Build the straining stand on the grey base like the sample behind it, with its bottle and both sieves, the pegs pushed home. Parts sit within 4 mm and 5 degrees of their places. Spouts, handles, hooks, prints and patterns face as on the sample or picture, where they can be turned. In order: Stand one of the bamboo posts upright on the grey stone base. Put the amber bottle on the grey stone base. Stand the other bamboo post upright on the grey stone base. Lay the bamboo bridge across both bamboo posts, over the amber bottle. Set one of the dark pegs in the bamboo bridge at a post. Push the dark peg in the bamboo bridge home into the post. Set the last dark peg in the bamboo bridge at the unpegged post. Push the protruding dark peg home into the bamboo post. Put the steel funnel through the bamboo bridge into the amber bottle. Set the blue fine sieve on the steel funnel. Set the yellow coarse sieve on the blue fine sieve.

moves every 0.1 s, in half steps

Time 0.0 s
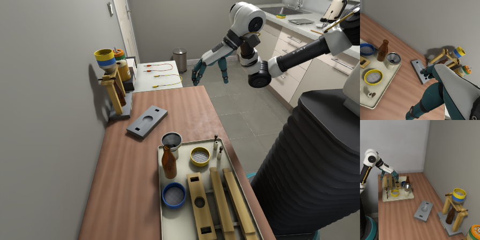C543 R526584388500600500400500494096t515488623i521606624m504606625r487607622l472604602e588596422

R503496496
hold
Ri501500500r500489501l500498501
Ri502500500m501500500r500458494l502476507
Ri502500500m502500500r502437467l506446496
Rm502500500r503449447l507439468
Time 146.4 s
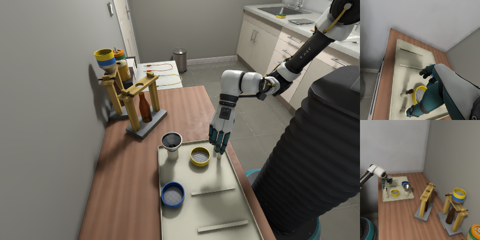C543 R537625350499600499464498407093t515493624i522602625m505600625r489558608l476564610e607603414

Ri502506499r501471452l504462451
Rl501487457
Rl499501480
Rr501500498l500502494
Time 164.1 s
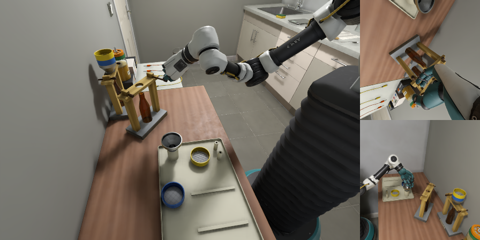C543 R488583412469542585432554450026t515526625i523568625m506567625r490540566l479539559e577589413

R492486506474526515500
R490488507476528514500
R488490508476528514500
R487492506474528515500
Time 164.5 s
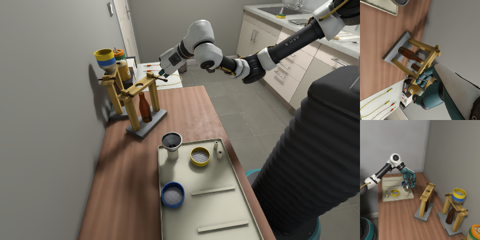C543 R486582414481555582419538456026t515526625i523568625m506567625r490540566l479539559e573586414

R487492506474528515500
R488492508476528514500
R486494509476528514500
R486496509476528514500
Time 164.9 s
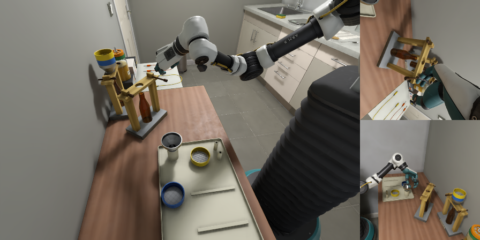C543 R483582415491567574408523467026t515526625i523568625m506567625r490540566l479539559e571583415

R486494509475528516500
R488496508475528516500
R488498508476528514500
R487498510476528514500
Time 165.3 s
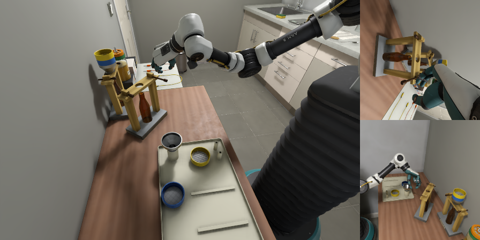C543 R480583416497578562402509484026t515526625i523568625m506567625r490540566l479539559e569580417

R487496510476528514500
R488498508476528514500
R488498508476528514500
R487498510476528514500
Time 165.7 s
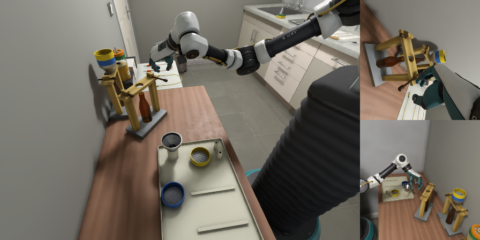C543 R477584418500588548400498502026t515526625i523568625m506567625r490540566l479539559e568578419

R487498510476528514500
R486500509476530514500
R488498508476530516500
R489500510476528516500
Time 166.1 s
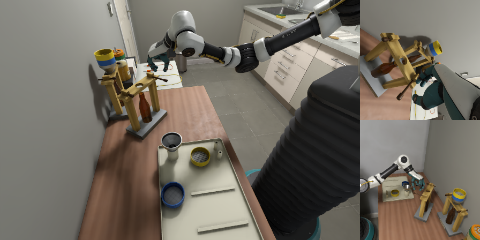C543 R474584419499595532403491524026t515526625i523568625m506567625r490540566l479539559e567576420

R489500510476528514500
R489500510474528515500
R489500510476528514500
R489502510477526513500
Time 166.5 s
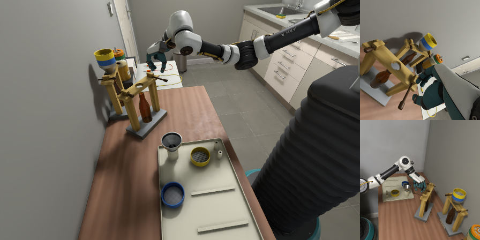C543 R471586421494599516411488544026t515526625i523568625m506567625r490540566l479539559e567574423

R490500507481524511500
R494498505485518509500
R497498504490512507500
R500498500495506503500
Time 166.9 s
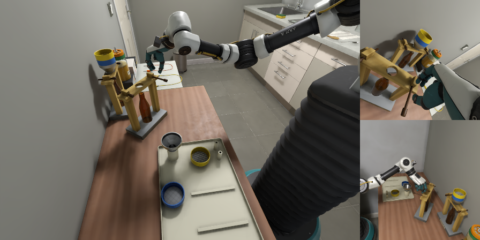C543 R469586422490599507417488555026t515526625i523568625m506567625r490540566l479539559e567574424

R502496499
hold
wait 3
Rt500493501i501510501m500504501r500500501
Rt499473501i501531498m500521501r499501515l500499505
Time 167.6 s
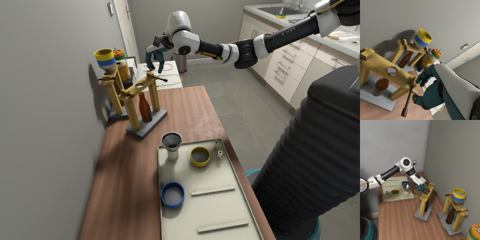C543 R469586422490599507417488555029t515525625i524570626m506568625r490540566l479539560e567574424

Rt499454493i499549489m499541495r497523541l499507530
Rt500448482i497545485m498553485r496564545l494541545
Rt500463481i497532483r497587521l488578524
Rt498481487m498519490r500567497l491578494
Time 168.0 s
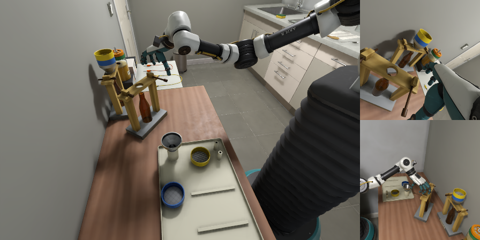C543 R469586422490599507417488555096t515471613i522623612m505621614r486598616l472577606e567574424

Rt501493494i499507495m499509494r501532489l496543483
Rt501498497r501510494l502513489
R504498498t502504503i500495505m500496504r500496505l504495504
R504506498t500512509i500488510m500489509r500489509l503495505
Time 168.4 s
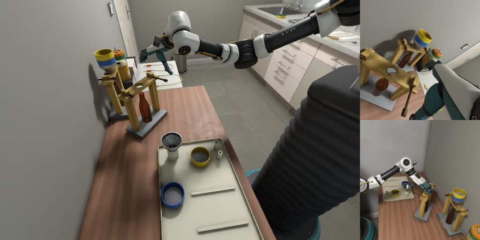C543 R469586422490599507417488555096t515465607i521629608m504628610r487629606l470620590e567574424

R504516500t500506505i500499500m500499500r500494505l501500500
R504520500501500502500t500499500i500496503m500496503r500496503l500499502
R504520498t500499500i500496503m500497503r500497502
R504518498t500501501i500496504m500496504
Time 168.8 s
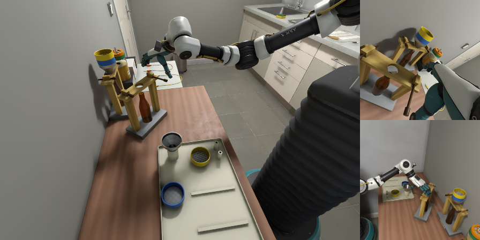C543 R470590422489599507417487555096t515469612i521622614m504621616r487621613l472616593e568575424

R502518499t500504502i500496503m500497502
R502516499t500504502
R504516498t500502501i500498501
R504508498t500503502i500497502m500498501
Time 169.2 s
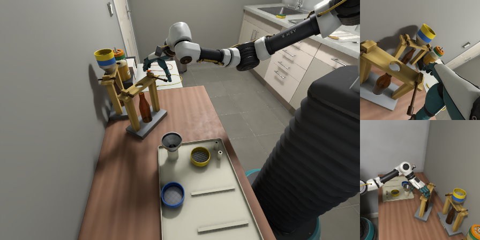C543 R470594422490599507417487555096t515474615i521618617m504619618r487619614l472615594e569577424

Rt500501501i500499500m500499500
Rt500501501i500501500
Rm500501500
hold
R502496499t500508505i500488507m500489507r500489507l500490508
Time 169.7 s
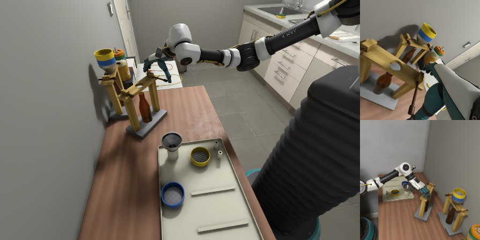C543 R470595422490599507417487555096t515476616i521618617m504618618r487618615l472615594e570577424

Rt500512507i500485508m500487507
Ri500484507m500487506r500488506l501490508
Ri500490503m500488502r500488502l501489507
Ri500497501m500501500r500494501l500495503
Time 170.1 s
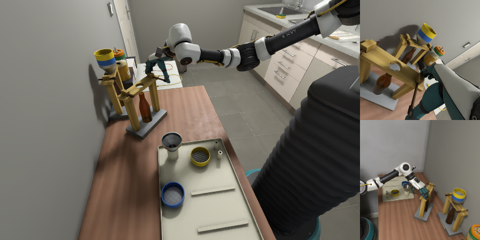C543 R469595422489599507417487555096t515483621i521606624m504601626r487602622l472600604e570577424

Rt500517505i500495502m500501500
Rt501533506i499487504m500498500
Rt501546504i499475506m500490501
Rt502543501i499471505m500490500
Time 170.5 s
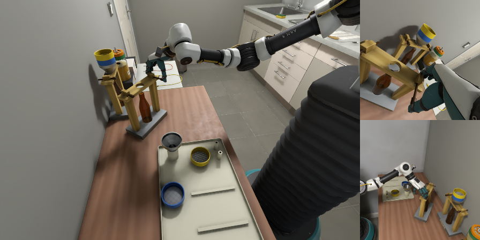C543 R469594422489599507417487555076t515508627i521601626m504598626r487602622l472601604e569577424

Rt502536498i499467503m500488500r500496500l501498501
Rt502527496i499469501m500491500r500493500l501495502
Rt503534485i500459493m500473496r500484500l501487505
R503502496t501523489i500466494m500479497r500475500l500477504
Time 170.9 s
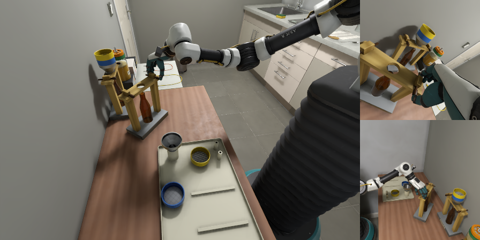C543 R469594422489599507418486555043t516525625i521591626m504576624r487590622l473591608e569577424

R501500497500500500500t500514494i500472496m500488498r500478500l500479502
R497498499t500505498i500477498m500502501
R496498502500500500500t500503499i500481499m500505502
R496498502500500500500t499503499i500484499m500504501
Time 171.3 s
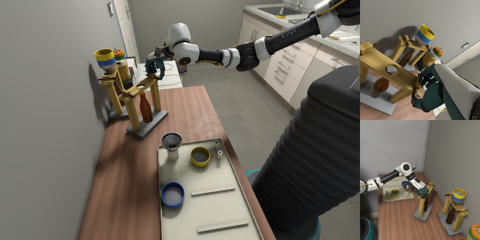C543 R468594423488599508418485555046t515519624i521586626m504573625r487572622l473573609e569577424

R495496503501502502500t499503499i500486499m500503500
Rt499503499i500488499m500502500
Rt500504500i500490500
Rt500504500m500501501
Ri500492500
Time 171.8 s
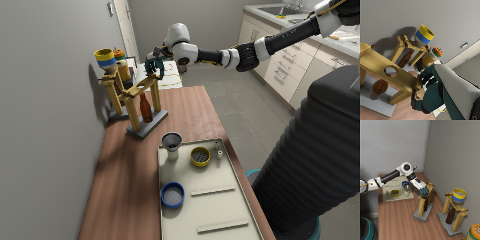C543 R467594423487599508419485556050t514514624i521582626m504576625r487572622l473573609e568576423

R502498499t501504500
Ri500493499m500501500
R500498500
R500498500
R498498501t500504500
hold
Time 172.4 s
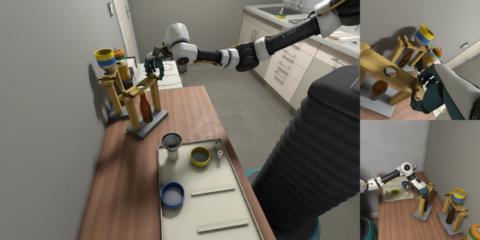C543 R467594424487599508419485556052t514513625i521581625m504577625r487572622l473573609e568576422

R501498502
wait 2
Rt501505500
hold
Rt500503500i500497500
Rt499500500i499500500
Rt500498500i500502500m500502500r500502500l500502500
Rt500496500i500504500m500505500r500505500l500505500
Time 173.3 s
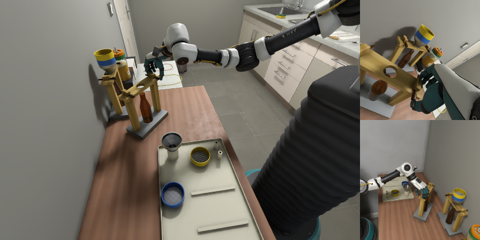C543 R466594424487599508419485556054t514511625i520582625m504578625r487572622l473574609e568576423

Rt501490500i500511500m500513500r500516500l500514500
Rt501490500i500514500m500513500r500519500l501516499
Ri500509500r500515499l501511499
Ri500501500l500507498
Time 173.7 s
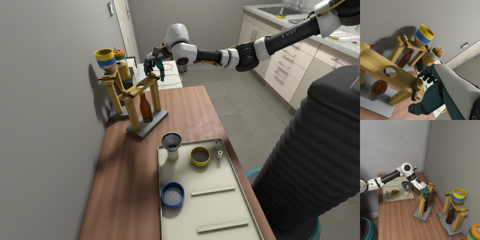C543 R466594424487599508419485556077t515502625i521596626m504591625r487591622l473591608e568576423

Ri500497500
hold
Rt500501500
Rl500499501
hold
R502492499l500500501
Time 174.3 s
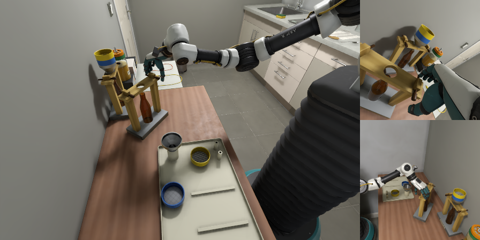C543 R466594424487599508419485556076t515501625i521593626m504592625r487593621l472593608e568576423

R502478499l500501500
R504460498500498500500
R505448491503494501500
R507448481506490499500
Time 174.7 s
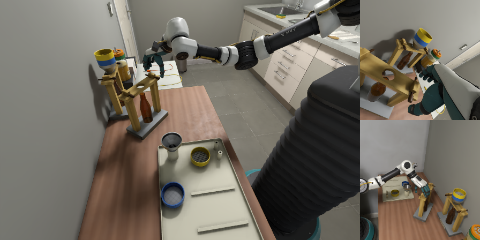C543 R466588424487599509418485555076t515501625i521593626m504592625r487593621l472594607e567574423

R510466464511480499500
R515488451513470500500
R517506446516464501500
R517510446516464501500
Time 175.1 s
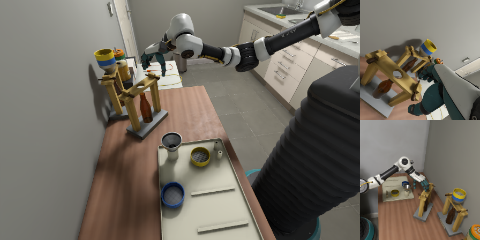C543 R468585416485598515409480537076t515501625i521593626m504592625r487593621l472594607e568577422

R518512445515464499500
R519514447515462499500
R519516447515462499500
R521518446516464501500
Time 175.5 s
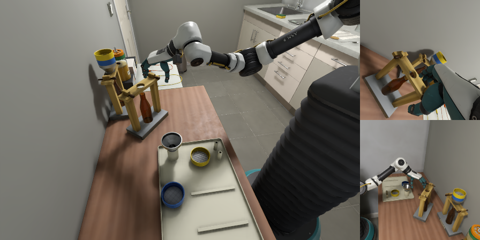C543 R471588405481596521403478511076t515501625i521593626m504592625r487593621l472594607e572581420

R523518445516464501500
R524520447515462499500
R524520447513462500500
R524520449514464502500
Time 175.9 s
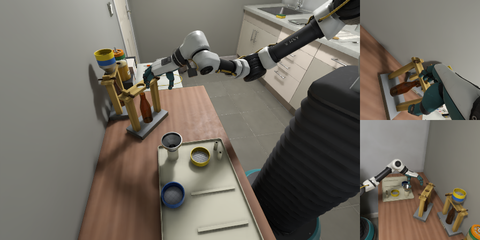C543 R475593395474593526404478483076t515501625i521593626m504592625r487593621l472594607e577587418

R524522449514464502500
R524522449514462502500
R524522449514462502500
R527524450514464502500
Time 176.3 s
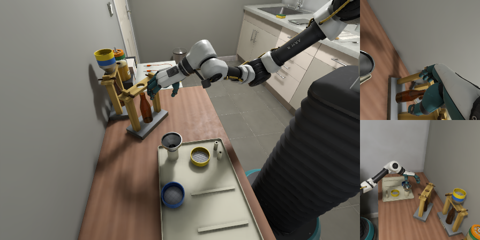C543 R479598385466590528412479457076t515501625i521593626m504592625r487593621l472594607e582591416

R529524449514464502500
R529524449514464502500
R527524450515464504500
R529524449513462505500
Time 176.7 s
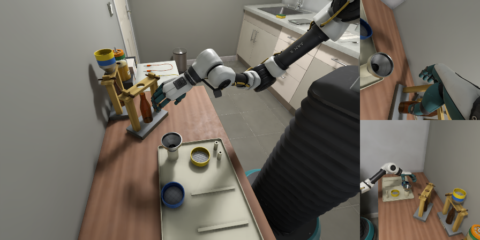C543 R484603375457586527426484435076t515501625i521593626m504592625r487593621l472594607e587596411

R530524451513462505500
R530524451513462505500
R530526451513464505500
R530526451513464505500
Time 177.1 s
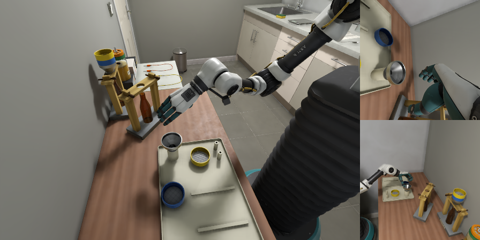C543 R490608365448582523446489417076t515501625i521593626m504592625r487593621l472594607e592599408

R532526450514464507500
R531524452514464507500
R528522456511466506500
R524520462511470504500
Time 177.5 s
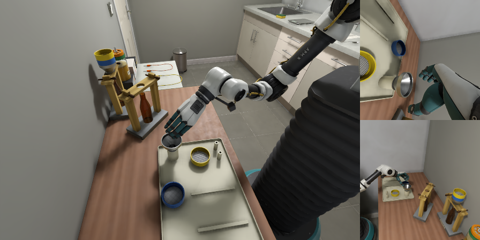C543 R495614355439578517468496405076t515501625i521593626m504592625r487593621l472594607e597602403

R519516471509476505500
R515510480506484504500
R509504487
hold
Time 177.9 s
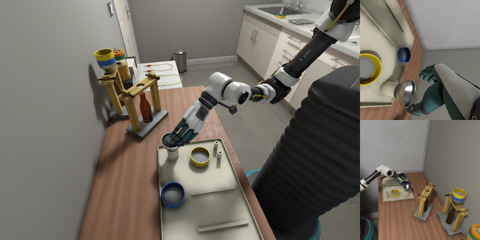C543 R498617351436575513480499402076t515501625i521593626m504592625r487593621l472594607e599603400

hold
hold
R502496499500498500500
hold
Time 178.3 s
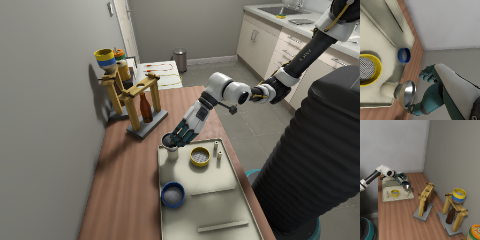C543 R498617351436576512480499402076t515501625i521593626m504592625r487593621l472594607e599603400

R502496499500500500500t500499500i501502500m500501500r500498500
Rt500494500i501506500m501505500r500483497l501492502
Rt500490499i502510499m502509500r501456480l504466500
Rt500489499i502510499m502512500r502453460l507447480
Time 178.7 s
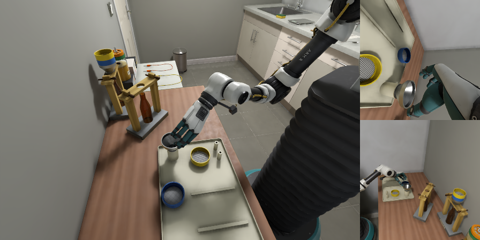C543 R498617351436576513480499402091t515494624i522601625m505599625r487560610l475571610e599603400

Rt500492499i502507499m502509500r503468451l505456456
Rr502489469l502480455
Rm500502500
Rr500500498
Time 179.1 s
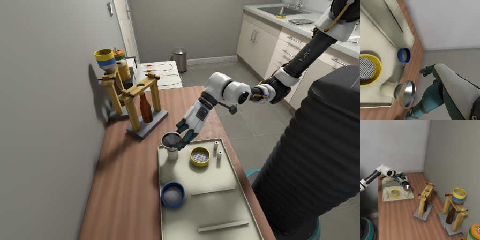C543 R498617351436576512480499402096t515488623i524606624m506606626r490540570l478538562e599603400

R500500500r500501496l501501497
R492512502
R481524502r500500498
R473532504502498499500r500500499
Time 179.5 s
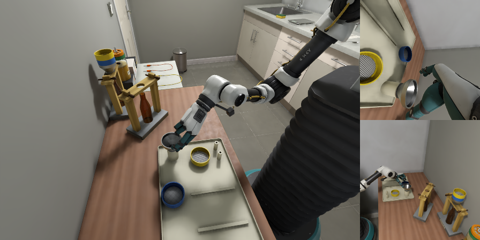C543 R495620351436576513480499402096t515488623i524606624m506606626r490540567l479539560e598603401

R471532505
R474530506r500500499
R479524503
R484518503
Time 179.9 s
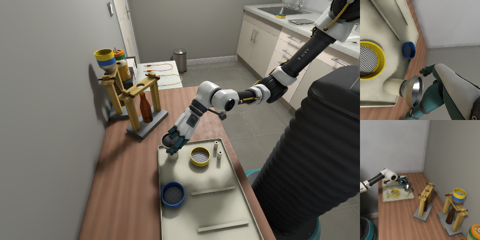C543 R490626352436576512481500402096t515488623i524606624m506606626r490540566l479539560e595602400

R487512501
R494506501501500502500
hold
hold
hold
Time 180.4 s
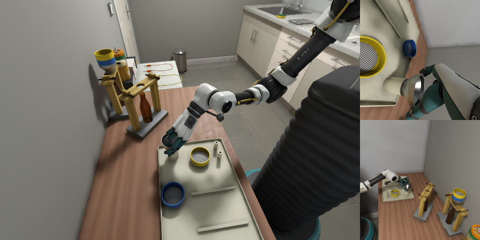C543 R488628352436575513481500402096t515488623i524606624m506606626r490540566l479539560e594602400

Rt500510501i500495501m500495499
Rm500495499
Rt500508501i500494501m500495500
Rt500506500i500495500m500494500
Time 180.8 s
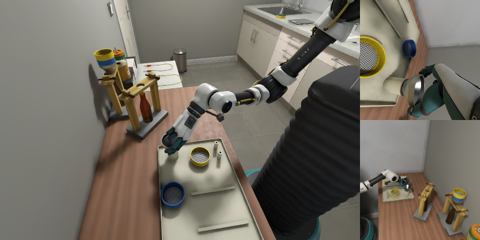C543 R488628352436575513481500402088t515497624i524599626m506601625r490540566l479539560e594602400

Rt500506500i500495500m500494500
Rt500506500i500496500m500494500
Rt500500501i500495500m500494500
Rt500503500i500499500m500499500
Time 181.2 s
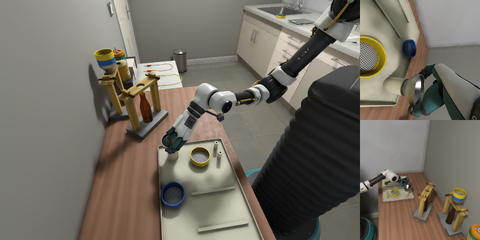C543 R488628353436576513481500402081t515499624i524594625m506594625r490540566l479539560e594602400

Rt500511500i500498500m500498500r500500499l500500499
Rt500519500i500497501m500496500r500500497l500500497
Rt501521500i499492501m500492500
Rt501519500i499491501m500491500r500500497l501500497
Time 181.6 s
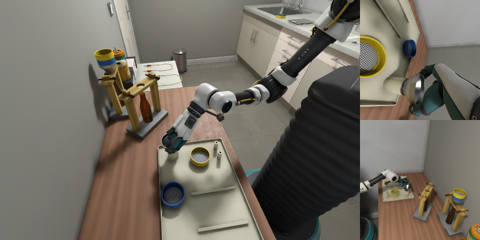C543 R488628353436576513481500402078t515503624i524596625m506595625r490540564l479539557e594602400

Ri499490501m500490500r500500497l501501498
Ri499491501r500500497l501501498
Rr500500497l500500498
hold
Rt502519500m500491500r500500497l500500498
R502494499
R502480499
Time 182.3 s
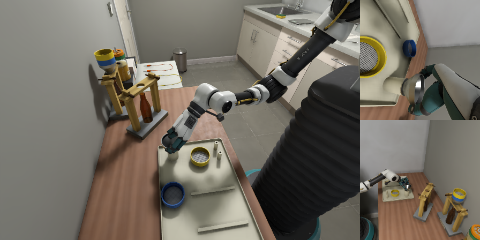C543 R488628353436576513481500402078t515502624i524595625m506595625r490540558l479540553e594602400

R502460499r500501498l500501498
R501440497
R504432498
R502426499t500519500r499502499l500501499
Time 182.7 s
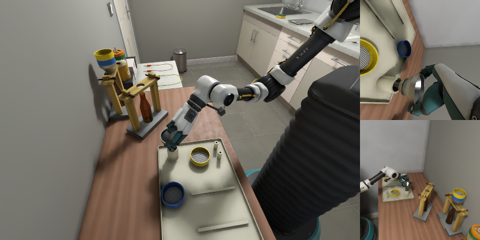C543 R488618352436575513481500402078t516502624i524595625m506595625r491541557l478541551e592601401

R499426503
R485428520500504500500
R470428539500508500500
R456428556500512500500
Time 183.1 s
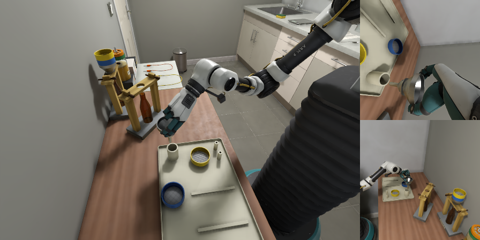C543 R485605356436575514478500402078t516502624i524595625m506595625r490542556l478542551e585596404

R449422561500514500500
R451420565501514502500
R453418564501514502500
R455420565501514502500
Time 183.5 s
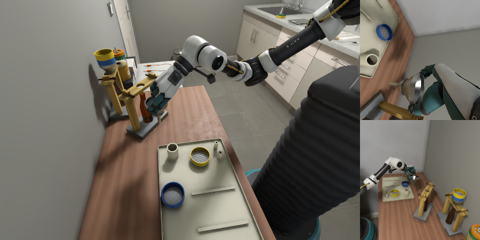C543 R475590370437575520469500405078t516502624i524595625m506595625r490542556l478542551e574587413

R456418567500514500500
R457420569500514500500t499519500r500501500
R458420571500514500500
R458424575500516500500
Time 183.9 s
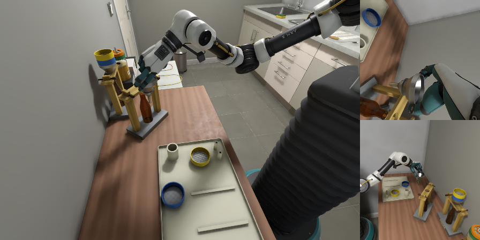C543 R466574384440575526460500408078t515502624i524595625m506595625r490543556l478542551e566575420

R459430577501516502500
R459444581501514502500
R460462579501514502500
R467484566501512502500
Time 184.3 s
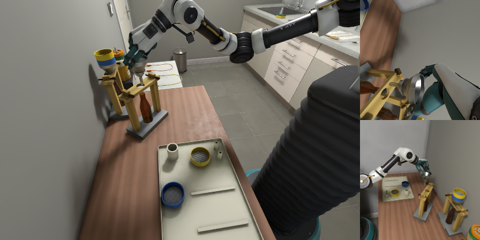C543 R457564400443575532451500413078t515502624i524595625m506595625r490543556l478542550e561566423

R476502547501508502500
R488518526501504502500
R497524508
R504518498
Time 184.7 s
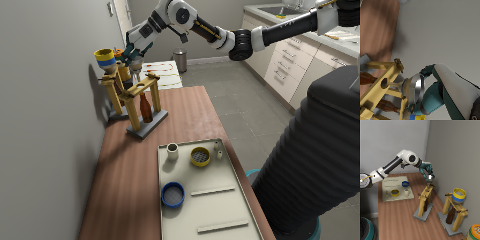C543 R453567407443575535448500415078t515502624i524595625m506595625r490543556l478542550e561565425

R504506498
R504496498
hold
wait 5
R504512500498500501500
